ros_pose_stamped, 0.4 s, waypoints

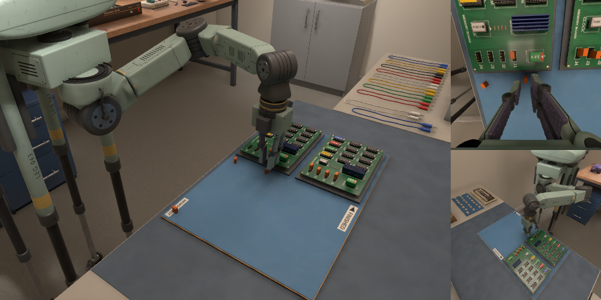R 666 130 58, 0 0 -100, 98 -20 0, 18. Base. Camera 877 -584 585, -35 75 -56, 90 43 1
pose: {position: {x: 0.6658, y: 0.1305, z: 0.0576}, orientation: {x: -0.776, y: -0.631, z: -0.001, w: 0.001}}
gripper: {position: 0.0183}
base: {forward: 0.0000, left: 0.0000, turn_left: 0.000}

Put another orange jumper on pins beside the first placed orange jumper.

pose: {position: {x: 0.6653, y: 0.1322, z: 0.0352}, orientation: {x: -0.786, y: -0.618, z: 0.000, w: 0.001}}
